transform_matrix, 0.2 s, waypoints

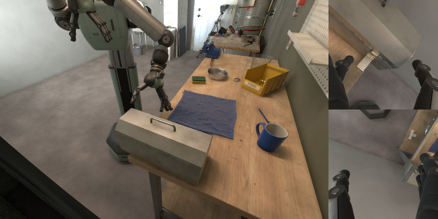R 480 70 384, 0 0 -100, 0 100 0, 126, tips 0 -75 145, 23 74 147, 0 74 147, -23 74 147. L 619 302 140, 72 -23 -65, 8 -91 41, 113, tips 0 66 146, 23 -99 132, 0 -64 147, -23 -99 132. Camera 1146 382 527, -78 -1 -62, -1 100 -1
right matrix: -1.000 0.001 -0.001 0.480 0.001 1.000 -0.001 0.070 0.001 -0.001 -1.000 0.384; gripper: 0.126; thumb: 0.000 -0.075 0.145; index: 0.023 0.074 0.147; middle: 0.000 0.074 0.147; ring: -0.023 0.074 0.147
left matrix: 0.685 0.084 0.724 0.619 0.349 -0.910 -0.225 0.302 0.639 0.407 -0.652 0.140; gripper: 0.113; thumb: 0.000 0.066 0.146; index: 0.023 -0.099 0.132; middle: 0.000 -0.064 0.147; ring: -0.023 -0.099 0.132

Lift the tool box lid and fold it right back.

right matrix: -1.000 0.001 -0.001 0.480 0.001 1.000 -0.001 0.070 0.001 -0.001 -1.000 0.383
left matrix: 0.597 -0.086 0.797 0.615 0.150 -0.965 -0.216 0.299 0.788 0.249 -0.564 0.124; gripper: 0.116; thumb: 0.000 0.068 0.145; index: 0.023 -0.103 0.128; middle: 0.000 -0.066 0.147; ring: -0.023 -0.103 0.128
